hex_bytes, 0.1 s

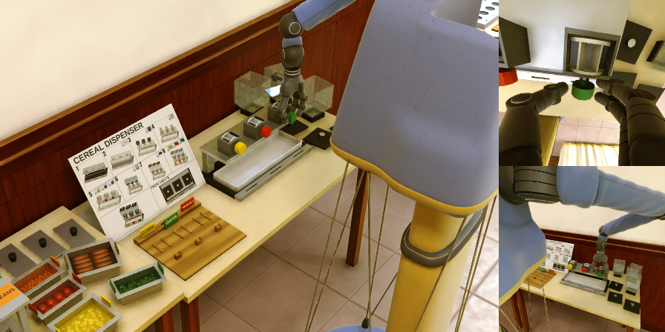R 169 1342 2110, 2 100 2, 60 -3 80, 48, tips 0 -36 177, 15 34 178, -15 35 178. Base. Camera 1522, 1 60 80, 100 -1 0

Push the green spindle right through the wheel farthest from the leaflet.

7A783C802800800800AEF800800800800800800800800800800800800
